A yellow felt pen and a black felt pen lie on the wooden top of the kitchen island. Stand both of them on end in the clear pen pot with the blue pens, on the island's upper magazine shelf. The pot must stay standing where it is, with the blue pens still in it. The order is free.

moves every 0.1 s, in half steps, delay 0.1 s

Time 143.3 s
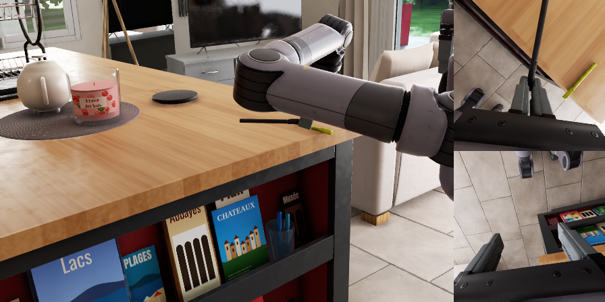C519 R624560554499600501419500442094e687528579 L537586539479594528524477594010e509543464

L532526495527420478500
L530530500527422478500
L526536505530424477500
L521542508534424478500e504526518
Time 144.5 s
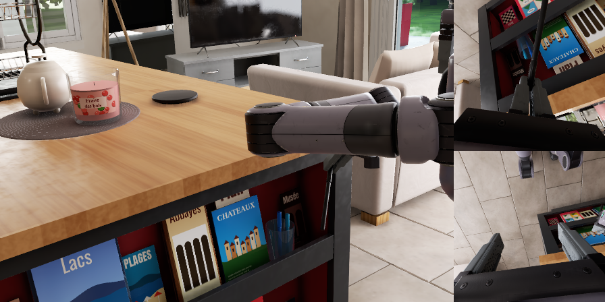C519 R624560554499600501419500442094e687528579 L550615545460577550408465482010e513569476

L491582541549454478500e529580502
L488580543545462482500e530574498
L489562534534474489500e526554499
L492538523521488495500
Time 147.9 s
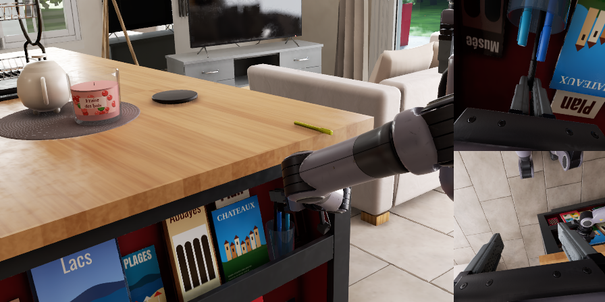C519 R624560554499600501419500442094e687528579 L520646582440529575422501437010e529593484

L485530512491502490500
L491516507494500493500
L497508503
hold
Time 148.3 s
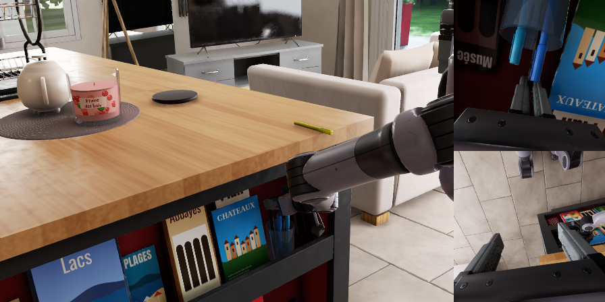C519 R624560554499600501419500442094e687528579 L516653584444539573422504438010e531594485

hold
hold
L500500500500500500513
hold
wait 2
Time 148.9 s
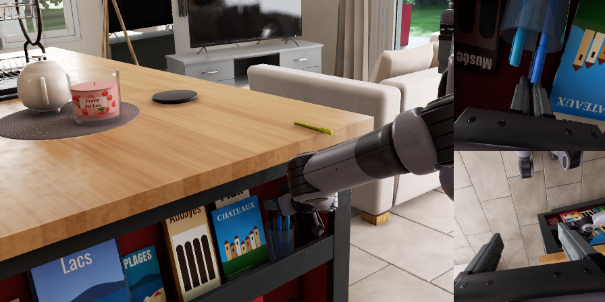C519 R624560554499600501419500442094e687528579 L516653584444539573422504438010e531594485

hold
hold
L505496491
L516490480e482488491
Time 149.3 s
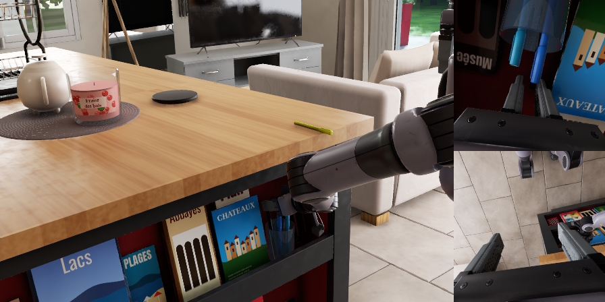C519 R624560554499600501419500442094e687528579 L517653584444539573422504438023e531594485

L529480462
L545474442
L557470427e464492463
L561470420e470492465
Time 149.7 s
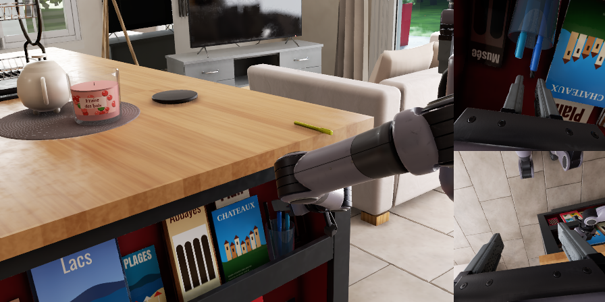C519 R624560554499600501419500442094e687528579 L524649574444539573422504438023e525592481

L554474428e479498471
L541482447e488502481
L524490470
L509496488
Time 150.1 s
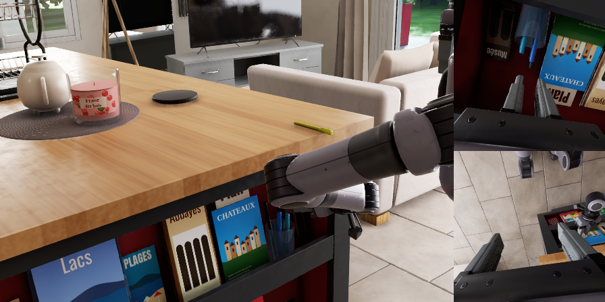C519 R624560554499600501419500442094e687528579 L535644561444540573422504438023e520591475

hold
L500502500
hold
hold
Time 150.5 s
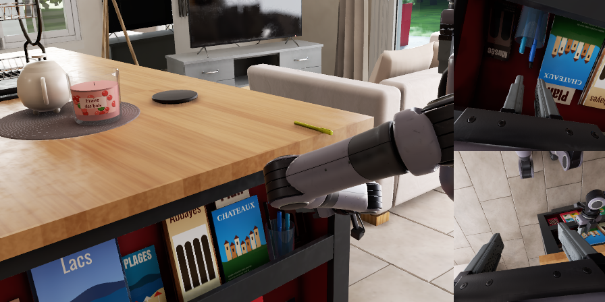C519 R624560554499600501419500442094e687528579 L535643560444539573422504438023e520591474

L510490491491506507509
L521478482479512518511
L533460474461522530500e486452516
L543446469448534543513e486430527
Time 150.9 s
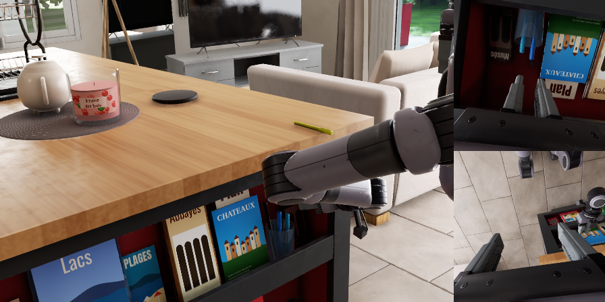C519 R624560554499600501419500442094e687528579 L538640557445543572418490443033e519589475

L545438470441542549500e490418533
L539438476439544550500e498410535
L534438483441546551500e503406533
L532438488441550549503e509402529
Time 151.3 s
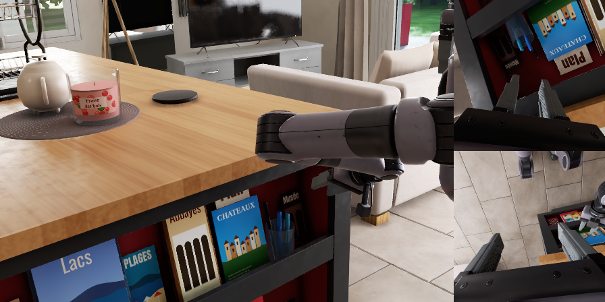C519 R624560554499600501419500442094e687528579 L547627552450554567419444484036e517572481

L528440493442552547500
L525440496445554546500
L523440500447556544500
L521442501447558544500
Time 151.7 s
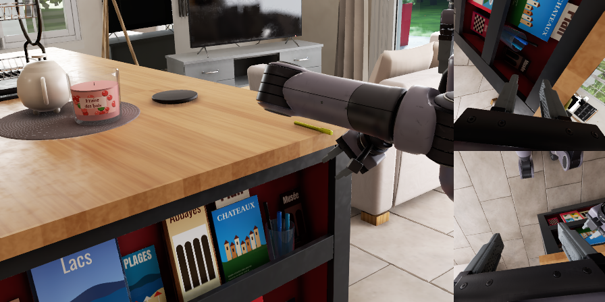C519 R624560554499600501419500442094e687528579 L554612550455566560453425547039e521546486

L518444502448562543500
L517446506449564541500
L514448509451566540500e527430491
L513452511451568540500
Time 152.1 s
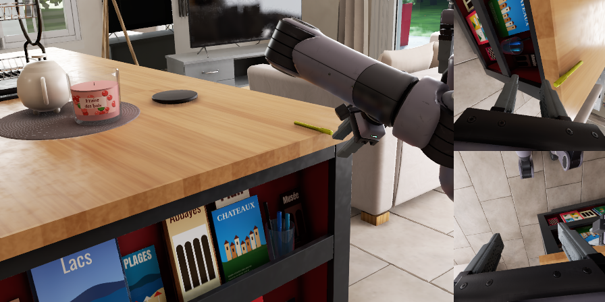C519 R624560554499600501419500442094e687528579 L557601551460574554499441580039e524533485

L509456516452570538500
L505462521455572536500
L500472530458572533500
L494480534461568530500
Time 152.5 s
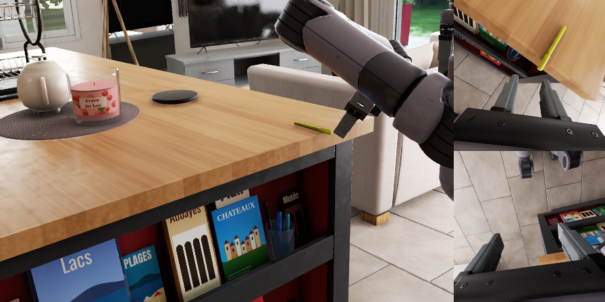C519 R624560554499600501419500442094e687528579 L559592555466582547555477580039e529523483

L493490530473552522500
L494498521484534513500
L496500511492516505500
hold
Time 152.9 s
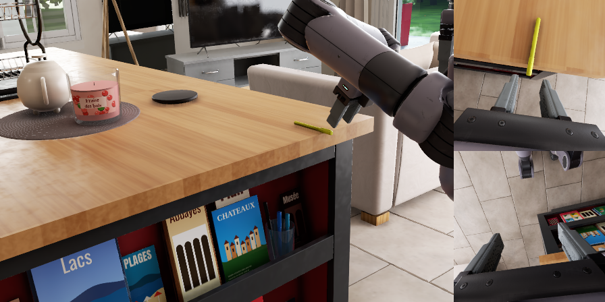C519 R624560554499600501419500442094e687528579 L557590561469585542581500559039e530523485

hold
hold
L496508500502500501497
L492518504
L488530510e501510509
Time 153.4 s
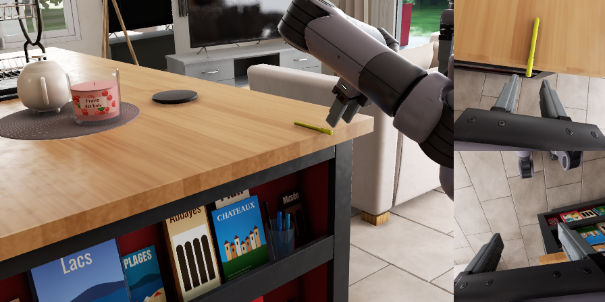C519 R624560554499600501419500442094e687528579 L557591561469585542581500559039e530524485

L486538516
L486538516
L488534515500500500494
L491522512
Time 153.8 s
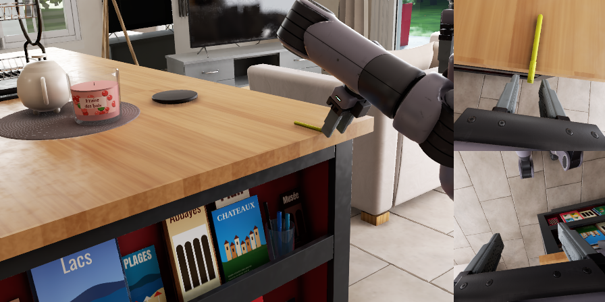C519 R624560554499600501419500442094e687528579 L554599564469585542581500559036e530527487

L495512507
L497504503
hold
hold
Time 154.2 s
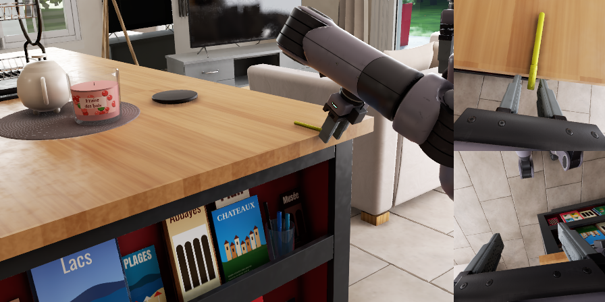C519 R624560554499600501419500442094e687528579 L553602566469585542581500559030e530529488

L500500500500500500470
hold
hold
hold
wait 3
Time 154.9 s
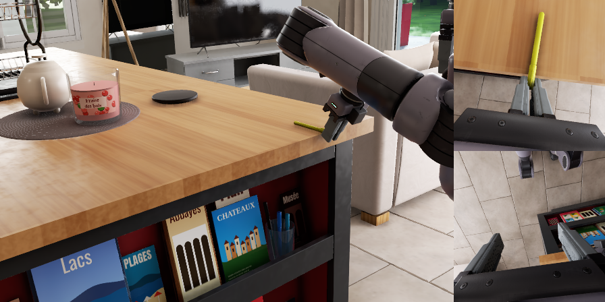C519 R624560554499600501419500442094e687528579 L553602566469585542581500559010e530529488

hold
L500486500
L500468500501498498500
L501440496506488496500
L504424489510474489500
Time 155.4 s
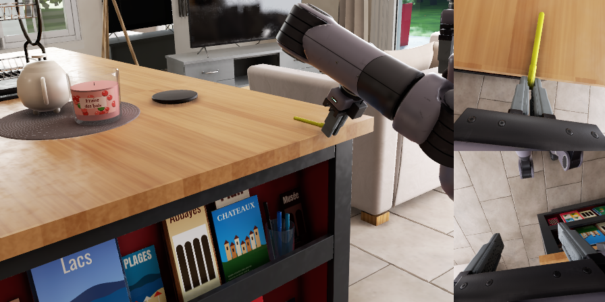C519 R624560554499600501419500442094e687528579 L553595566469585543579498562011e530527487

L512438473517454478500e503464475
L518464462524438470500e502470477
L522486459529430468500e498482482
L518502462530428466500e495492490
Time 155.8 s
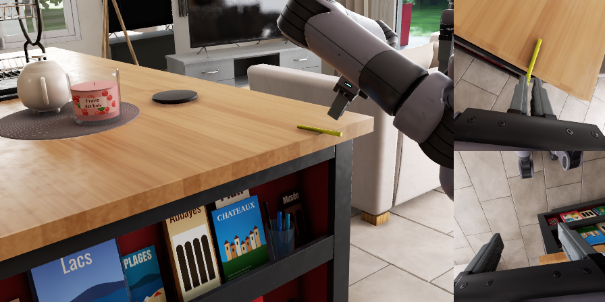C519 R624560554499600501419500442094e687528579 L556585560467584544550476583003e530521482

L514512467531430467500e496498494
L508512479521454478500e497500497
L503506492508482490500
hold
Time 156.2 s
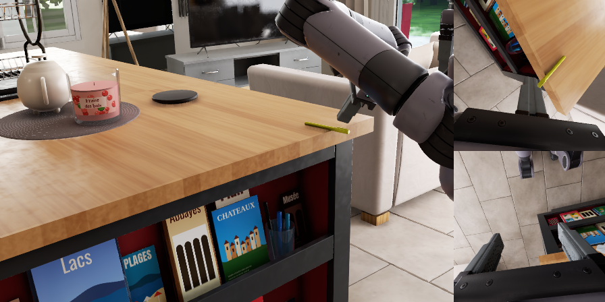C519 R624560554499600501419500442094e687528579 L559587554465582545508455589000e529520481

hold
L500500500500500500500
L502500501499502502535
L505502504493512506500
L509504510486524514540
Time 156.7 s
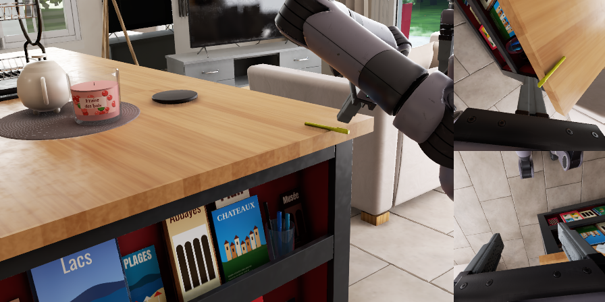C519 R624560554499600501419500442094e687528579 L559587554465582545508455589000e529520481

L518510515476542525500
L525512520467558532500
L526512522464564534500
L525512520467560531500
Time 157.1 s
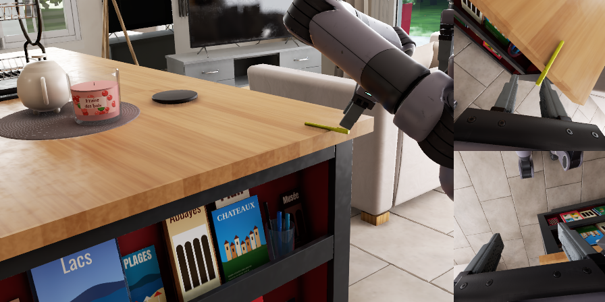C519 R624560554499600501419500442094e687528579 L562589557464584541541474588040e533521486

L518510515475544521500e527500520
L509504510484526513500e517498511
L503500503493512506500
hold
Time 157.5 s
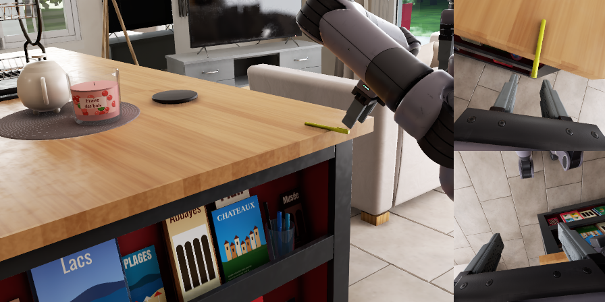C519 R624560554499600501419500442094e687528579 L566591560463585537570499571040e539521491

hold
L500508504502500501497
L500518511502500501495
L496530518
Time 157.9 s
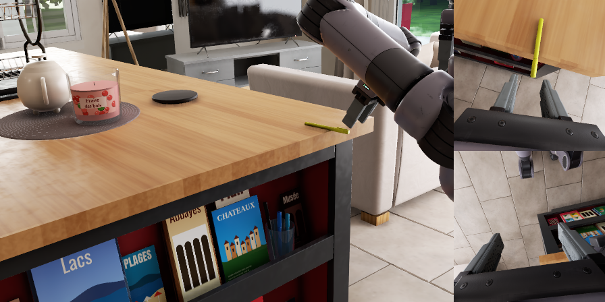C519 R624560554499600501419500442094e687528579 L566591561463585537571500570040e539522491

L490536520
L487538519500498500494
L488532515500500500495
L491522512
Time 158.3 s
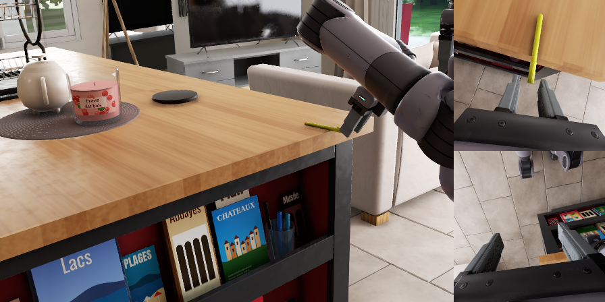C519 R624560554499600501419500442094e687528579 L564599564463585537571500571032e539527494

L493514506
hold
hold
L500498500501498498470
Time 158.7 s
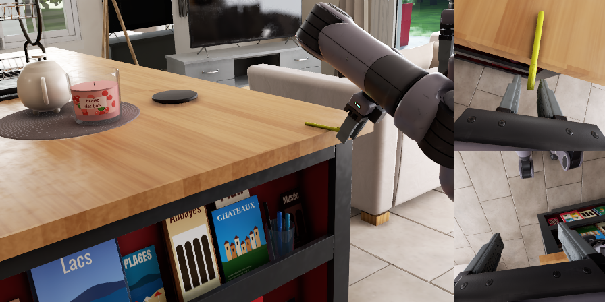C519 R624560554499600501419500442094e687528579 L563602566463585537571500570030e539529495

hold
L500500500500500500500
hold
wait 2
L500484500
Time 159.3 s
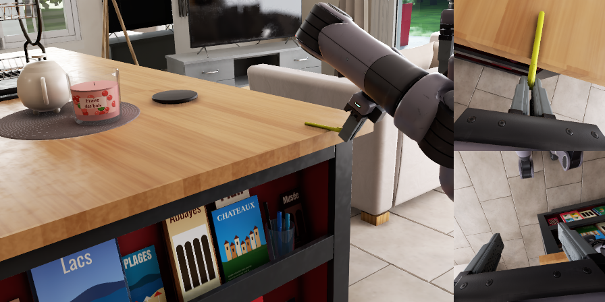C519 R624560554499600501419500442094e687528579 L563602566463585537571500571010e539529495

L500466500501498498500
L500438494507486494500e501466481
L501424485513470488500e499456474
L509440471523450479500e493464472
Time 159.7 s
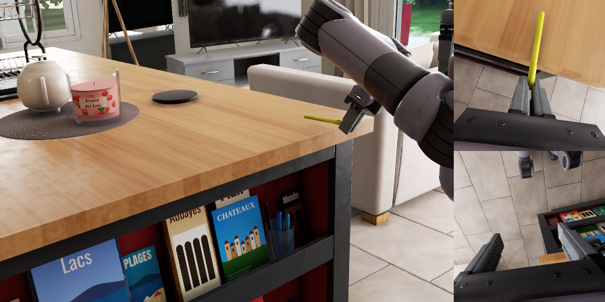C519 R624560554499600501419500442094e687528579 L563595566463585537568497574010e539525493

L512474457532434471500e490476475
L510500457535428468500e488486481
L506512462536426466500e486496486
L501522468537426464500e486504491
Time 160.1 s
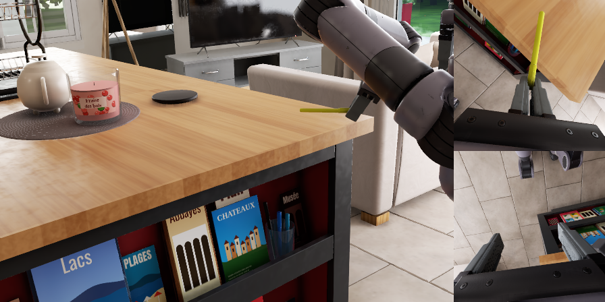C519 R624560554499600501419500442094e687528579 L565587558463584540527469591010e537519488

L496528475538426465500e485508494
L492534482540428466500e485514499
L488538487541428464500e484522503
L485542490541430464500
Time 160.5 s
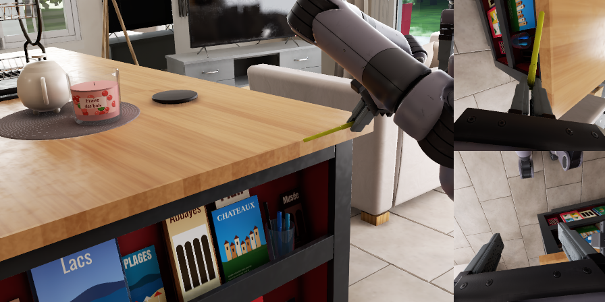C519 R624560554499600501419500442094e687528579 L564593552461582543467444576010e534521486

L483546494543430465500
L482554496545432464500
L480558497547434464500
L477562500548436462500
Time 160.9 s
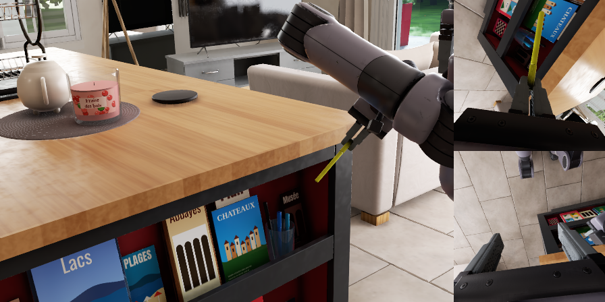C519 R624560554499600501419500442094e687528579 L561603551459577548424442528010e530529488

L477566504550438463500e478572509
L472574507550442463500e484584509
L470580512551446466500e483594505
L466588517549454467500e484602496
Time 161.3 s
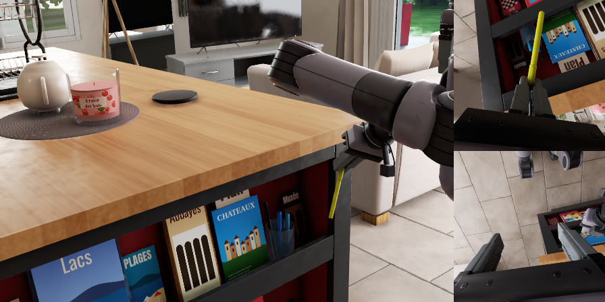C519 R624560554499600501419500442094e687528579 L555620551454569556412470464010e524551490

L465588521545462472500e492596493
L472568519532474482500
L482540513519488490500
L492518505508496496500
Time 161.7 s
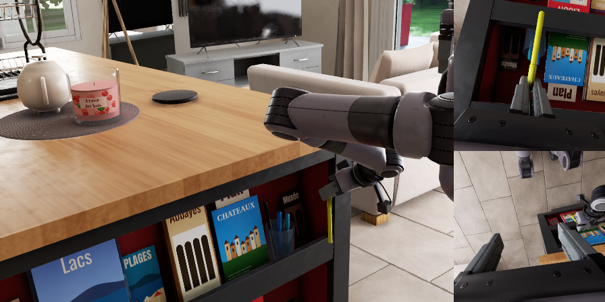C519 R624560554499600501419500442094e687528579 L548636555450560562420496439010e523565489

hold
L500500500
hold
L499498502
L495492513509500505500
